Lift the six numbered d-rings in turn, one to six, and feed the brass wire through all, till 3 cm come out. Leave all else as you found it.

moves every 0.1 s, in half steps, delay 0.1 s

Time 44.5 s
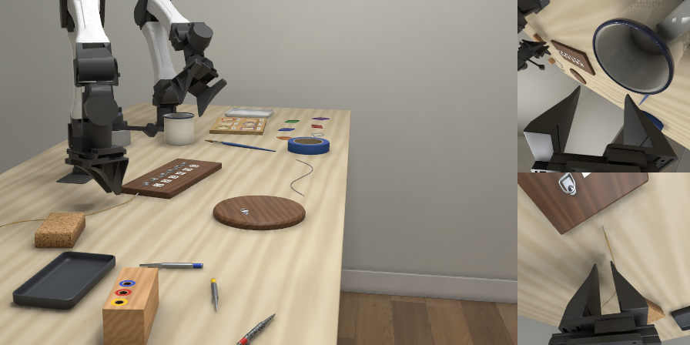C514 R421596587494599485580496440023 L451577725517561423560556557075

R476508451504496509500
R481508469506498509500
hold
hold
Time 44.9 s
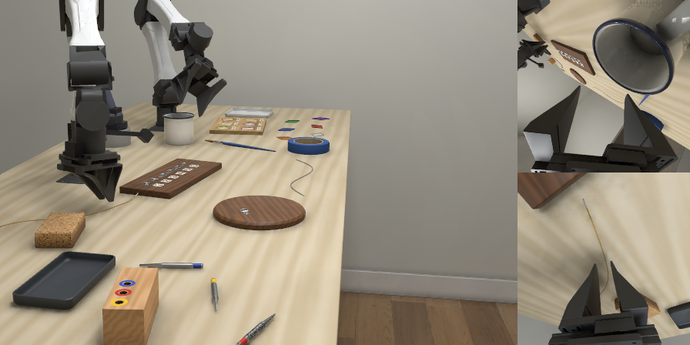C514 R420596578492599485581497441023 L451577725517561423560556557075

hold
hold
R497504477497500499500
R505510464493500492500
R502524469495500493500
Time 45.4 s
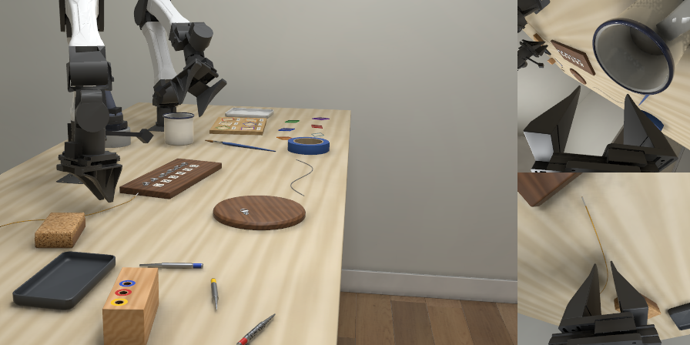C514 R419596577492599486581498441023 L451577725517561423560556557075

R499536481500500494500
R500540489
R499540498
R496542506504500498500
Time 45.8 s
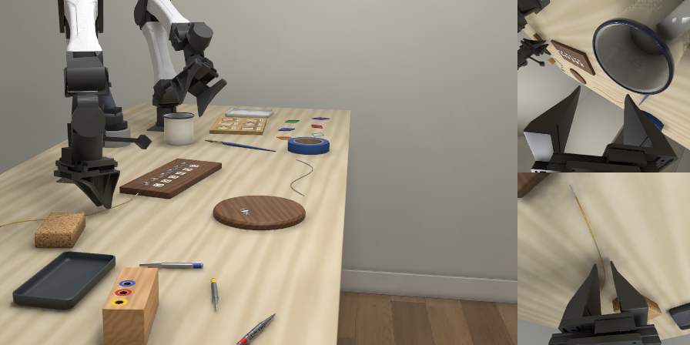C514 R419599574493598484580496440023 L451577725517561423560556557075

R491540510505504502500
R491534510
R493534509505504502477
hold
hold
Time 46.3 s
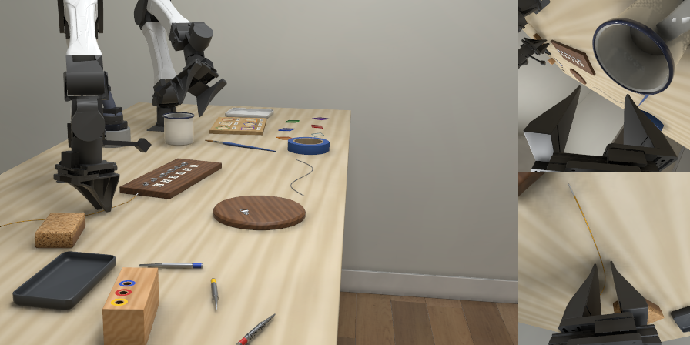C514 R419600574493598484580496440023 L451577725517561423560556557075

hold
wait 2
R502508516514500492500
R507488527524500486500
R513476523527504481500
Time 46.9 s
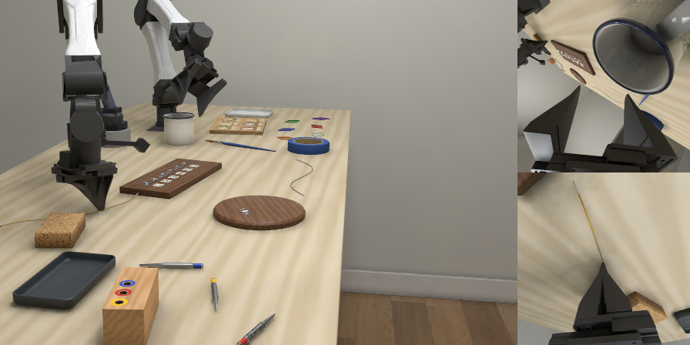C514 R417601575492599485580498440000 L451577725517561423560556557075

R524466516522506480500
R536466520512504482500
R548472532504500488500
R546488533497500493500
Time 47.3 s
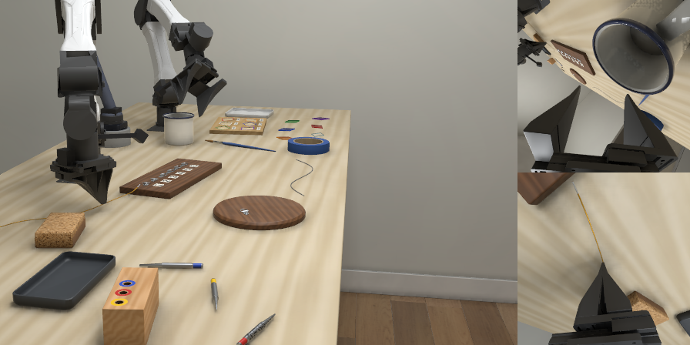C514 R419597576498600492579497438000 L451577725517561423560556557075

R541498527488498498500
R529508525487498501500
R515514516488500503500
R507514506491502504500
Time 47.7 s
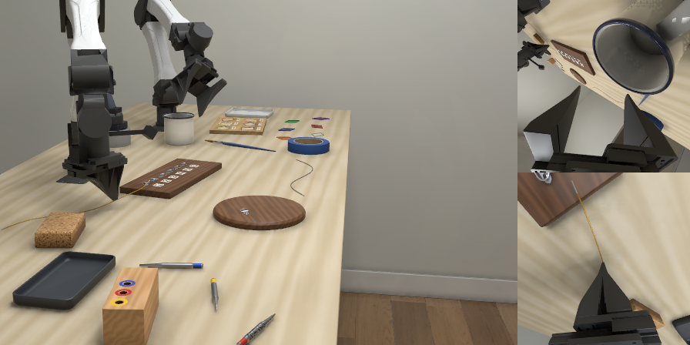C514 R424597582499600493580496440000 L451577725517561423560556557075

R503510501
R501502497
hold
hold
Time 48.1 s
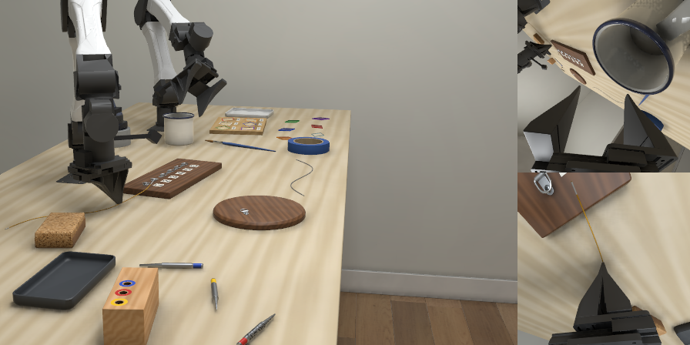C514 R425600583498600492580497440000 L451577725517561423560556557075

hold
R498494496493502503514
R498494496
hold
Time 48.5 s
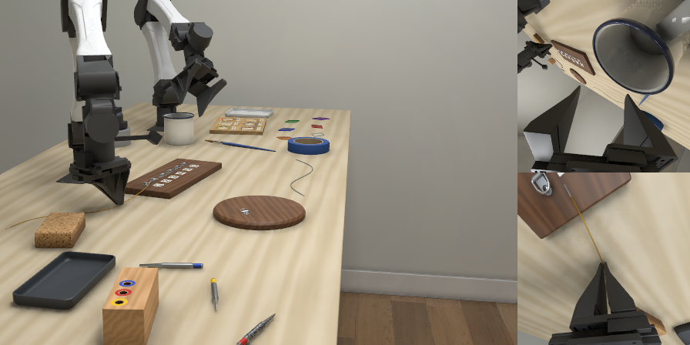C514 R426600583498600492580497440013 L451577725517561423560556557075

hold
R497492499
R496480506498500501500
R494468511502498499500
R497452510500486496500
R502440506499472492504
R515434505494448490500
